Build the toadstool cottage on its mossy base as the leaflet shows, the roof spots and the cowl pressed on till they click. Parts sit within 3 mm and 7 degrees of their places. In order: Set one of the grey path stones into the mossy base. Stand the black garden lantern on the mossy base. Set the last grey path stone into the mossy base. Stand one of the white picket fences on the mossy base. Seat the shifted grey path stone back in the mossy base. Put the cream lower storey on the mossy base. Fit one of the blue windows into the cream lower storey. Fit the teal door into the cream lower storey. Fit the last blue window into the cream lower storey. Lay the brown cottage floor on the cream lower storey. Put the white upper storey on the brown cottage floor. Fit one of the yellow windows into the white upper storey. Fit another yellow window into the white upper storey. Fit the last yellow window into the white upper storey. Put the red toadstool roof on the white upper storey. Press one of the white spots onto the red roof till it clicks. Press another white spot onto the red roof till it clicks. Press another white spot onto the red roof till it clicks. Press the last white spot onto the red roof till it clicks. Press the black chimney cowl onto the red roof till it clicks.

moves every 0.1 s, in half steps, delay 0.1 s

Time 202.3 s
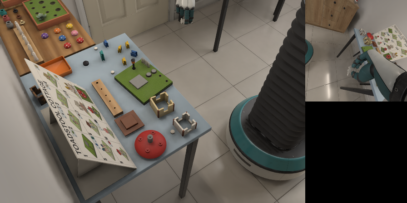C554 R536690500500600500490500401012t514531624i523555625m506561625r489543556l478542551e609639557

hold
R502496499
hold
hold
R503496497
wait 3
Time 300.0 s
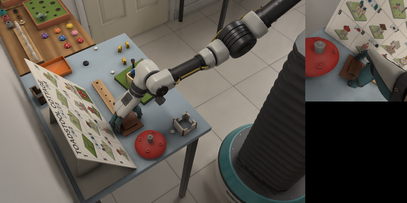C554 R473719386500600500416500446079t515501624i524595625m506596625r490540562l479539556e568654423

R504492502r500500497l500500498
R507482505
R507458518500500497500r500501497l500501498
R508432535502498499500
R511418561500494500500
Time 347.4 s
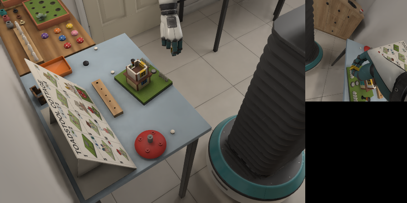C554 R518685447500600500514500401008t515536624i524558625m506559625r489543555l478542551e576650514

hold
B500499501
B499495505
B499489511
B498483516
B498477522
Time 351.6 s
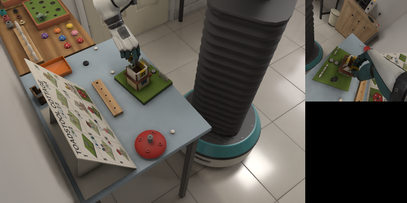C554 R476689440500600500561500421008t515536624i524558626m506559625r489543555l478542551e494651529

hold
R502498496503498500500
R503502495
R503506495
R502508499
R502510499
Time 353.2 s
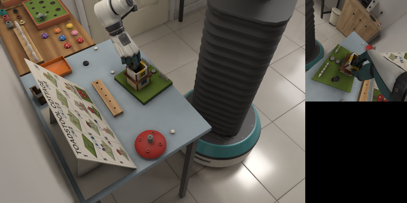C554 R476696440500600501562501421008t515536624i524558626m506559625r489543555l478542551e498657525

R503508500
hold
hold
hold
Rt501512497i498493498m500495498
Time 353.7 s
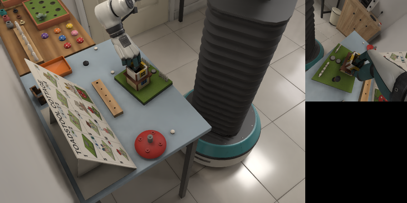C554 R476698440500600501562501421008t515535624i524558626m506559625r489543555l478542551e499658525

Rt500499500i500499500m500499500
Rt500498500i500502500m500502500
R500500500t500497500i500504500m500504500
Rt500491500i500512500m500511500r500499502l500499501
R502498499t500490500i500512500m500511500r501496504l501497503
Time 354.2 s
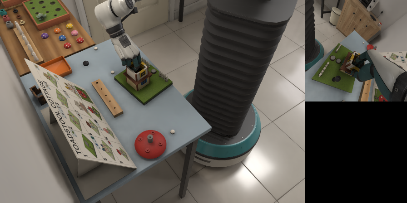C554 R476699440500600501562501421015t515532625i524561626m506562625r489543556l478542551e499658525

Rt500493500i500507500m500506500r500499505l501498506
Rr500499503l501498505
Rr500501504l500500502
Rr500501503l500500502
R502492499r500501503
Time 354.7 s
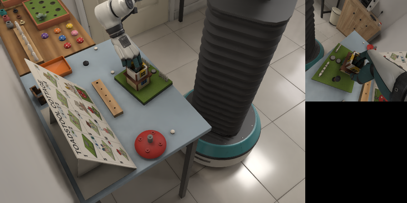C554 R476698440500600501562501421032t515523625i524570626m506570625r490541562l478539556e499658525

R503482500497500500500r500500502l501499502
R503472500l501500502
R501466502r500499501
R504460486r500499501
R509458458500504500500
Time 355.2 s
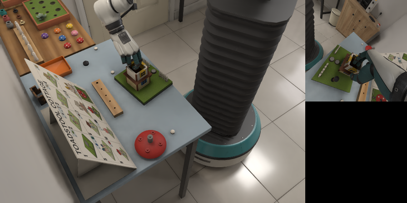C554 R476694440500600500562500421032t515523625i524570626m506570625r490541565l479539559e497655527

R517464426500508500500r500499501
R522478401500510500500
R527490386500512500500
R529500382500512500500
R528504383501512502500
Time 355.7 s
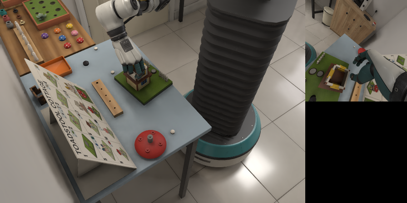C554 R481688420501600499556499417032t515523625i524570626m506570625r490540566l479539559e504664504

R528510383501512502500
R527512386500512503500
R527516386498512501500
R526518387498512501500
R526518387498512501500
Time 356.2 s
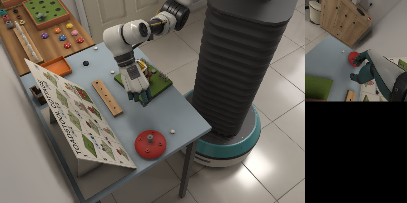C554 R486691394501600500548500412032t515523625i524570626m506570625r490540566l479539559e519665473

R526518390500512503500
R524518397500512503500
R519522414498510501500
R513526437497508503500
R507524465
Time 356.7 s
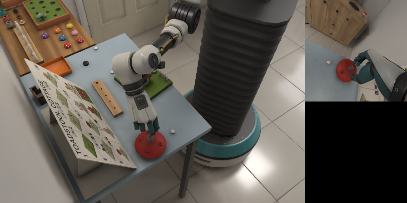C554 R493697367501600501540500408032t515523625i524570626m506570625r490540566l479539559e527653452

hold
hold
hold
hold
hold
hold
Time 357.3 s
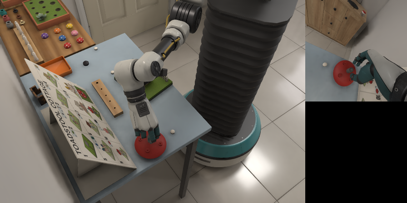C554 R493700364500600500539500408032t515523625i524570626m506570625r490540566l479539559e527650450

R503520497
R505540496502500499500
R506548498
R503538500
R501522502
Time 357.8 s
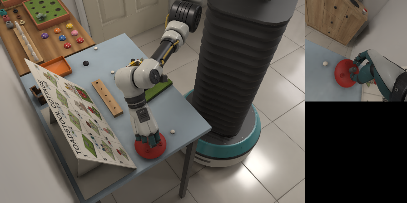C554 R493707363501600501539500408032t515523625i524570626m506570625r490540566l479539559e527648448

R501506502
hold
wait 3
R504496502
hold
hold
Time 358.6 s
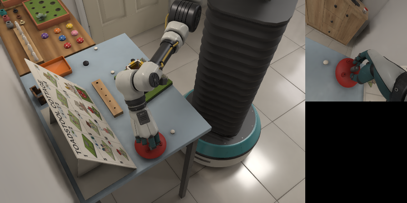C554 R493710363500600500539500408032t515523625i524570626m506570625r490540566l479539559e526648448

hold
Rt500506500i500493500m500495500
R503496500498500501500
Rt500506500i500493500m500495500
Rt500505500i500493500m500495500
Rt500505500i500493500m500495500
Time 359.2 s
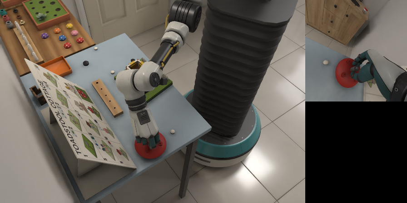C554 R493710363500600500539500408021t515529625i524564626m506565625r490540566l479539559e527648448

Rt500500499i500493499m500495500
Ri500497499m500495500
Rm500495500
Rm500497500
R503494503t501510498i499495498m500497498r500500499l500500499
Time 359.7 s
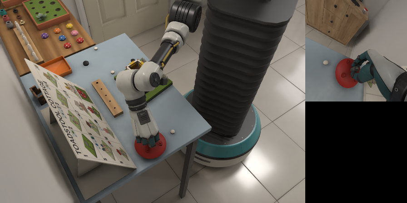C554 R493710363500600500539500408014t515529624i524557626m506559626r490540566l479539559e527648448

Rt502518495i498492497m500495496r500500497l500500497
Rt502519495i498491497m500494496
Rt502517495m499493496r500500497l501501497
Rr500500497
Rr500500497l501501498
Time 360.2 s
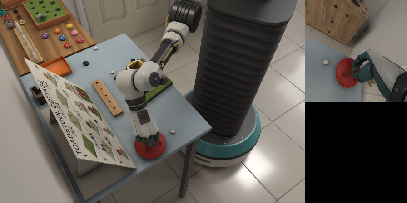C554 R493710363500600500539500408011t515531624i524556625m506558625r490540563l479540556e527649449

Rr500500497l500500498
hold
Rm500493497r500501497l500500498
hold
hold
R503488500t501516495r500501499l500501498
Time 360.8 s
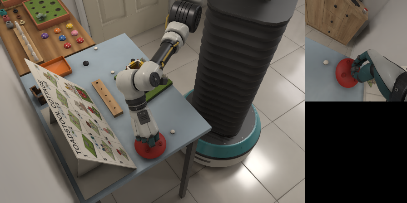C554 R493710363500600500539500408010t515531624i524556625m506558625r490540558l479540553e527649448

R501480504
R499458521
R496438545r499501499
R492424572t502518494i498490496m500492496
R487424591500498500500t503520493i497489496m500491496r499501499
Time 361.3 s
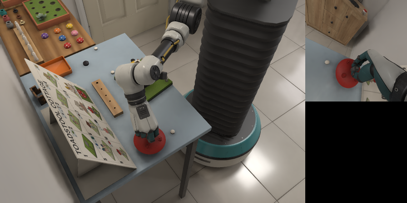C554 R493704367500600499539500408010t514532624i524556625m506558625r490542557l478541551e528653452

R485430601t503523492i497488495m500489495
R484430602
R487432600502498499500r500501500
R486436602502496499500
R486448608502492499500
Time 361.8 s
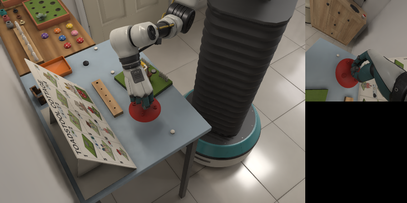C554 R489687389500600499539499408010t514532624i524556625m507558625r490543556l478541551e523665470

R483460613502488499500
R481472618502486499500
R482478619502484499500
R484484615502484499500
R486484602502486499500
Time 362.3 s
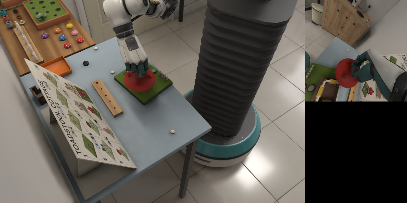C554 R484679416500600499548500412010t514532624i524556625m507558625r490543556l478541551e507666498

R489490584502488499500
R493496563500492500500
R497506534500494500500
R500514513
R503512500
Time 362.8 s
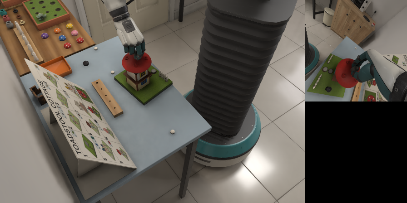C554 R482678435499600500555500417010t514532624i524556625m507558625r490543556l478541551e494652525

hold
hold
hold
hold
hold
R502496499
